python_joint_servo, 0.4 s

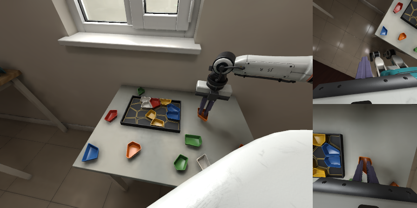R joints 110 83 -120 114 -92 80 74, 367 -417 66, 0 0 -100, -69 -73 1, 14. L joints -6 128 31 117 -47 90 -140, 326 297 321, 0 0 -100, 0 -100 0, 0. Torso joints 325. Base. Head -28 46. Camera 141 -38 515, 62 -33 -72, -47 -88 0
right.servo_j([1.918, 1.456, -2.094, 1.990, -1.610, 1.399, 1.286])
right.gripper.move(0.014)
left.servo_j([-0.105, 2.228, 0.549, 2.050, -0.813, 1.575, -2.436])
left.gripper.move(0.000)
torso.move(0.325)
base.move(0.000, 0.000, 0.000)
head.move(-0.486, 0.801)

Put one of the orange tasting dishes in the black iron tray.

right.servo_j([1.867, 1.066, -2.091, 1.835, -1.494, 1.284, 0.818])
right.gripper.move(0.016)
left.servo_j([-0.105, 2.227, 0.549, 2.051, -0.813, 1.574, -2.436])
